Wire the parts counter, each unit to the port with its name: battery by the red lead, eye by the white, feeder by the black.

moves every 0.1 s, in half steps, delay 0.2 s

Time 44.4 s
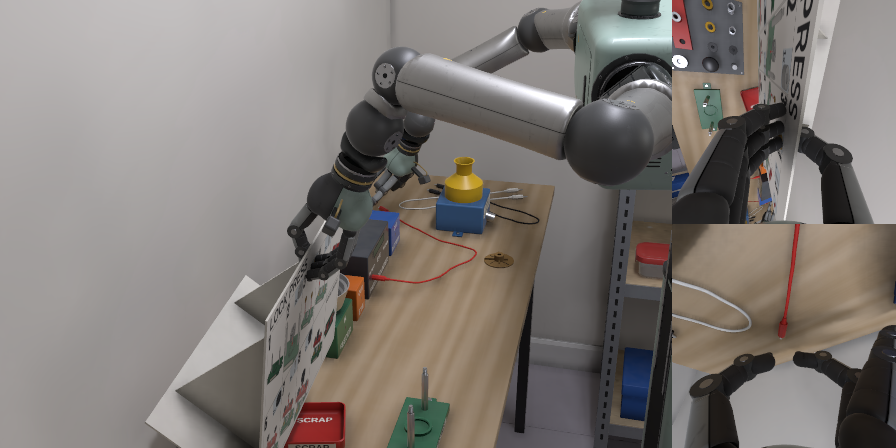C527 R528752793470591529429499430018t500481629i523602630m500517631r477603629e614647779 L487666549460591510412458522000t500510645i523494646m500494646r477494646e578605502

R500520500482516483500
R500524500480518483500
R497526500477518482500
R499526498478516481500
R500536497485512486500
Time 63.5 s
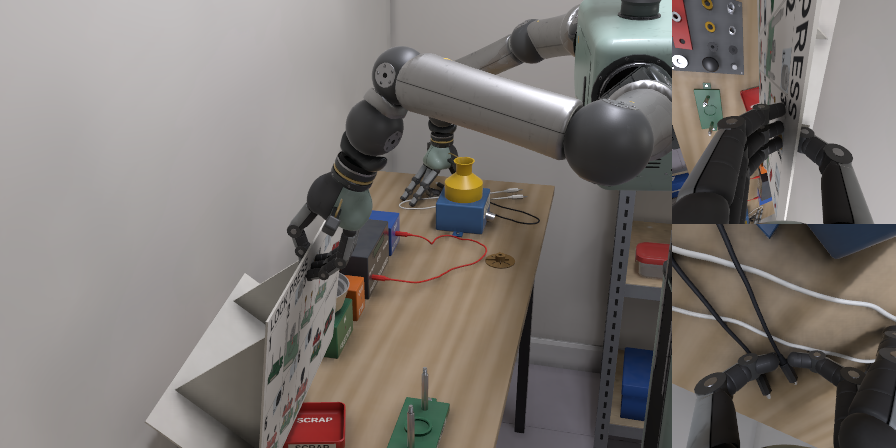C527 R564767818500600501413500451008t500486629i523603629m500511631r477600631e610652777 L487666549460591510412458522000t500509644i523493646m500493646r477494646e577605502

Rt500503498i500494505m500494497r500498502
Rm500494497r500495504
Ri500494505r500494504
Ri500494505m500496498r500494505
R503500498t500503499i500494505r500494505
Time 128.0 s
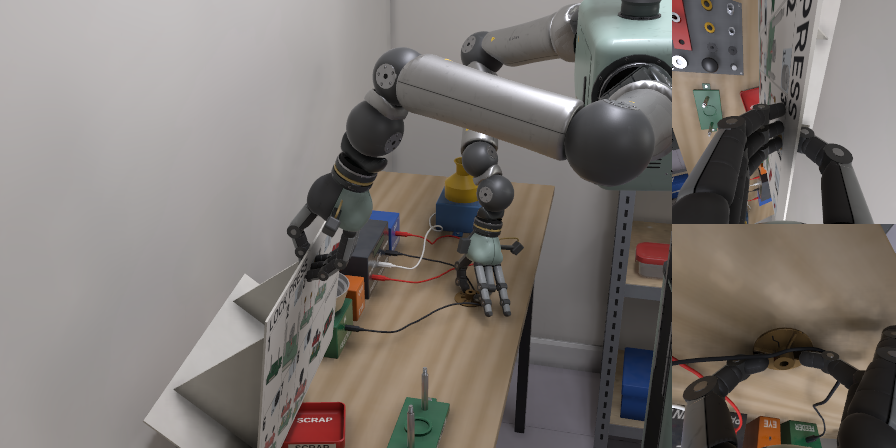C527 R566765684479597486540495409031t500475629i523603629m500524631r477603629e580654762 L487666549459591510412458522000t500509644i523493646m500493646r477493646e578605502

Rt500502500m500498500
Rt500506500m500495500
hold
Rm500495500
Rm500495500
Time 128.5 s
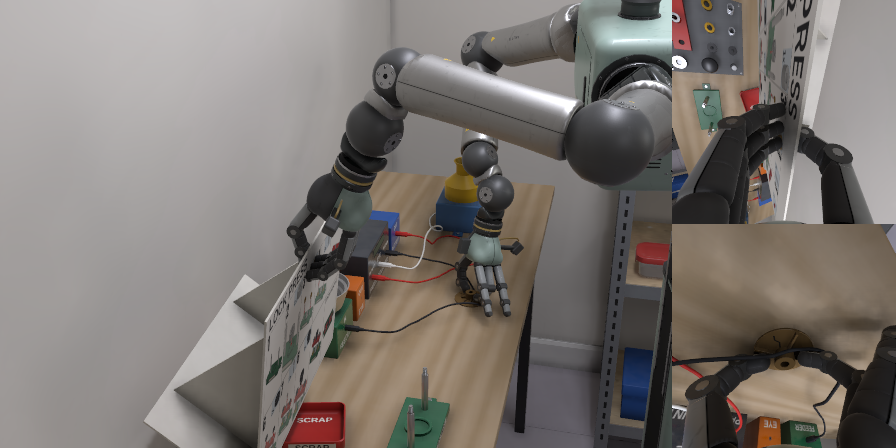C527 R566765684479597486540495409026t500477629i523603629m500521631r477603629e580654762 L487666548459591510412458522000t500509644i523493646m500493646r477493646e578605502

Rt500502500m500495500
Rt500503499m500495500
Rt500499499m500499499
Rt500502498i500498501m500496498r500499501
Rt500504497i500495504m500492496r500496504
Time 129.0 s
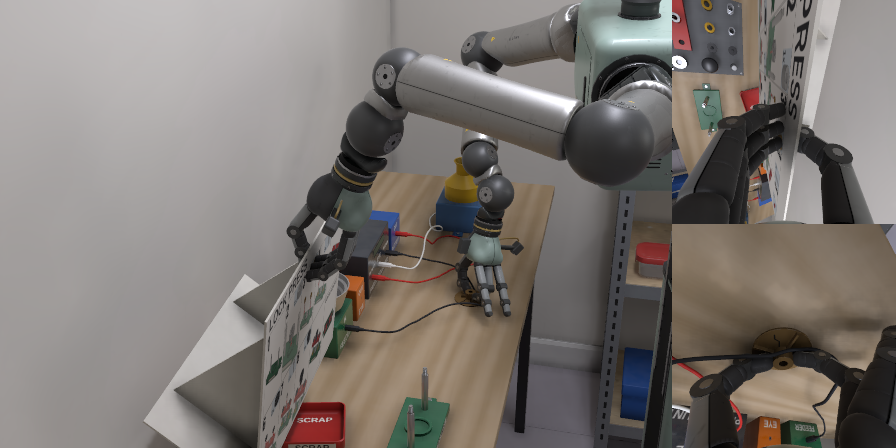C527 R566765684479597486540495409018t500481630i523603629m500516631r477603629e580654762 L487666548459591510412458522000t500509644i523493646m500493646r477493646e578605502

Ri500494505r500492507
Rt500504498i500494505m500494497
Rt500502499i500494505m500496498r500493505
Ri500493505m500497499r500497502
hold
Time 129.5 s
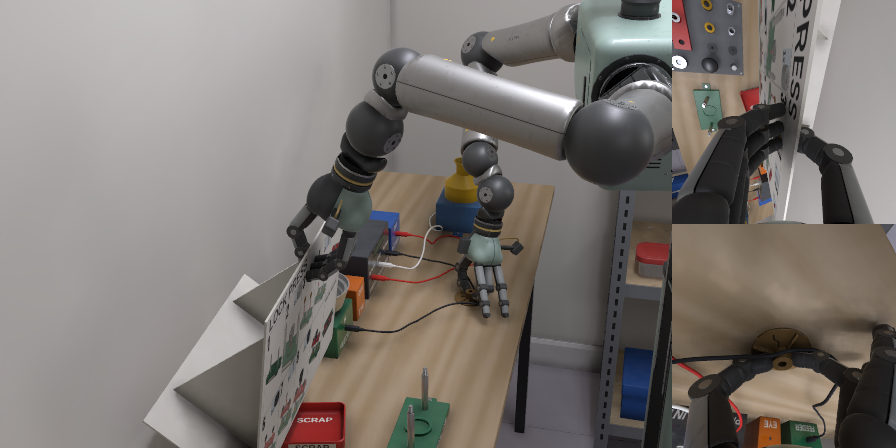C527 R566765684479597486540495409016t500481629i523596635m500515630r477596635e580654762 L487666548459591510412458522000t500509644i523493646m500493646r477493646e578605502

Ri500497502r500498501
R498500501t500503499i500496502m500496498r500497502
R485498496500500500500i500495503m500495498r500495503
R468496491i500494504r500495503
R460494487t500504499i500493504r500495503
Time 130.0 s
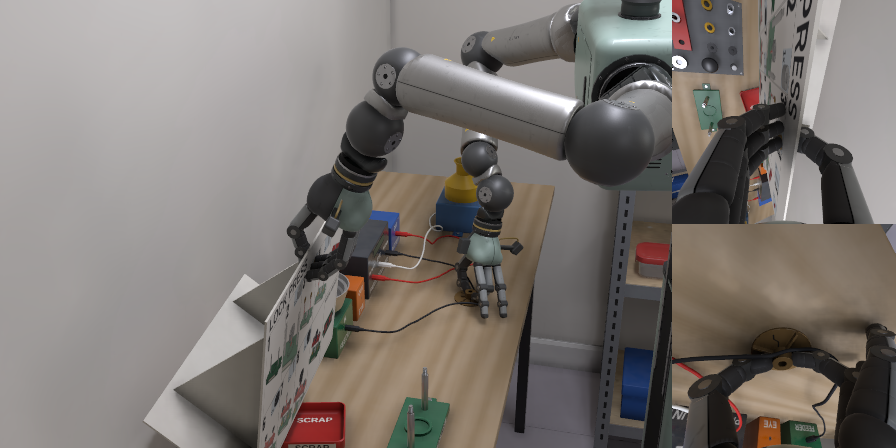C527 R566765684480597486540495409017t500480629i523592637m500515631r477591638e580654762 L487666548459591510412458522000t500509644i523493646m500493646r477493646e578605502

R461490484r500495503
R470480490
R482468496i500497502m500494497r500497502
R496460501t500502499i500500501m500496498r500500499
R501460504i500503499r500503498e494474505
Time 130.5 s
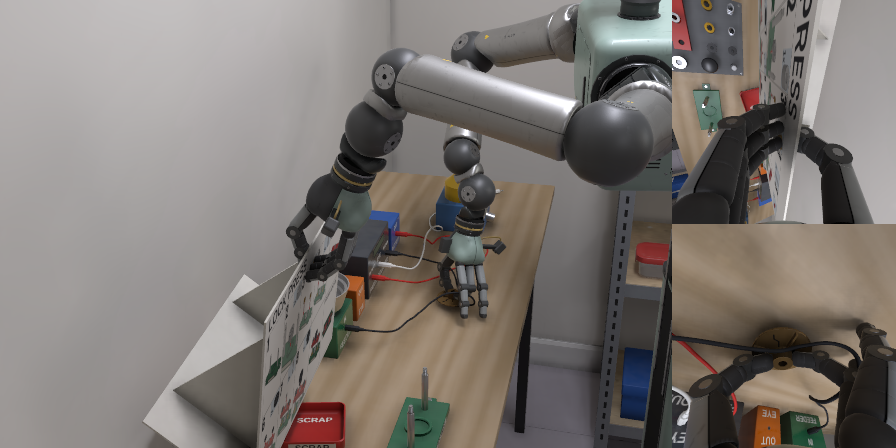C527 R556762681480597486540495409016t500481629i523585642m500515631r477584642e574653758 L486666548459591510412458522000t500509644i523493646m500493646r477493646e578605502

R504476505i500504498r500505497
Ri500504497
hold
Rr500502499
hold
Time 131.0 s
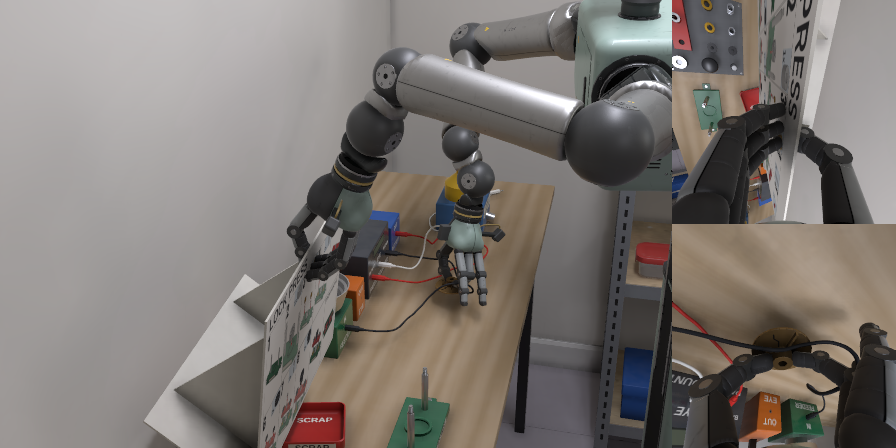C527 R555756681480597486540495409017t500481629i523588640m500515631r477588640e573648759 L487666548459591510412458522000t500509644i523493646m500493646r477493646e578605502

hold
R499490498496500511500
R492482496490500523500
R489478496486502528500t500503499
R488476494484502532500
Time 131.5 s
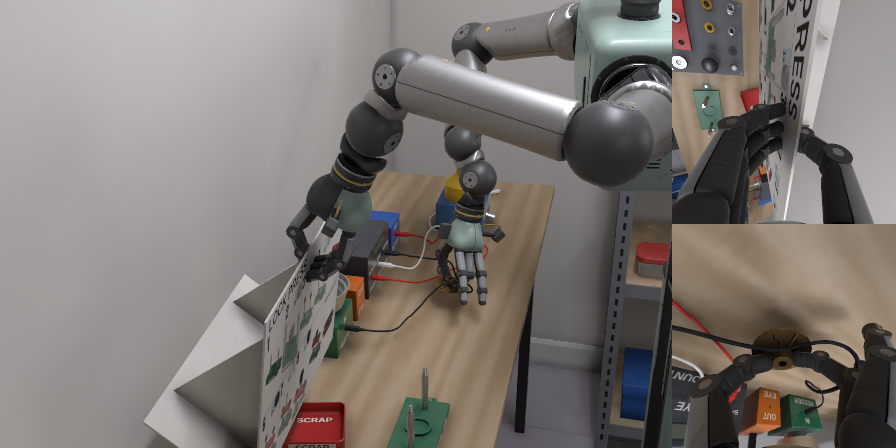C527 R554754680474595483541495409017t500481629i523589639m500515631r477590639e575649761 L486666548459591510412458522000t500509644i523493646m500493646r477493646e578605502

R487474492484502535500i500499501m500495498r500499501
R484472492485502536500t500504498i500497502m500494497r500497502e576532528
R481472494485502536500i500495503
R482472496485502536500t500505498i500495503m500493497r500497502
R484472495483502538500i500495503m500492497r500496502
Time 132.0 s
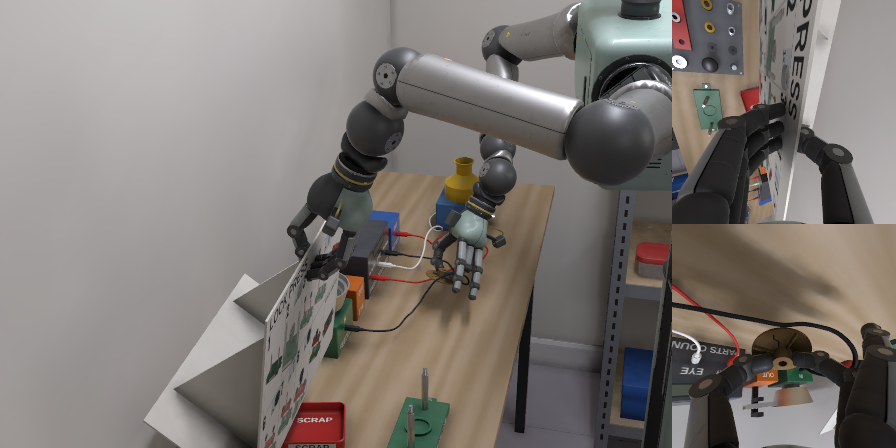C527 R550748678448581473540495408016t500481629i523588640m500515631r477588640e593653770 L487666549459591510412458522000t500509644i523493646m500493646r477493646e578605502

R484474495483502538500i500495503e541546494
R484474495485502536500m500492496r500497502e536546491
R485476496486502535500r500496502e519538486
R488478494488502531500m500493497
R492484496491500524500r500498501
